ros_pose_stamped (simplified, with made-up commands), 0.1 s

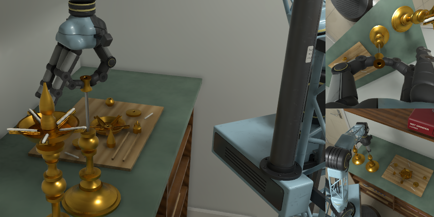R 292 531 339, 1 0 -100, -26 97 0, 13, tips 0 -21 157, 30 105 172, 0 15 159, -30 102 174. Base. Camera -689 796 756, 81 -39 -43, -42 -91 3
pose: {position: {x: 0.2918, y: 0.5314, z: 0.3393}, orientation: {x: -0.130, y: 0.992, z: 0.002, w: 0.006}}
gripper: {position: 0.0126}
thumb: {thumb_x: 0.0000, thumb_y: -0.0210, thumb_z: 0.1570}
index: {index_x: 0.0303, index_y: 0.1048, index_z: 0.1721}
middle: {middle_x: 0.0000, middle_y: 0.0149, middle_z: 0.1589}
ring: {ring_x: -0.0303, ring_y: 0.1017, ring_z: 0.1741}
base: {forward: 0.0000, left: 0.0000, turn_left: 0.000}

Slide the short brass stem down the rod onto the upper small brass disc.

pose: {position: {x: 0.2915, y: 0.5315, z: 0.3217}, orientation: {x: -0.130, y: 0.990, z: 0.010, w: 0.060}}
gripper: {position: 0.0000}
thumb: {thumb_x: 0.0000, thumb_y: -0.0080, thumb_z: 0.1500}
index: {index_x: 0.0303, index_y: 0.1050, index_z: 0.1720}
middle: {middle_x: 0.0000, middle_y: -0.0052, middle_z: 0.1476}
ring: {ring_x: -0.0303, ring_y: 0.1067, ring_z: 0.1703}
base: {forward: 0.0001, left: 0.0000, turn_left: 0.000}
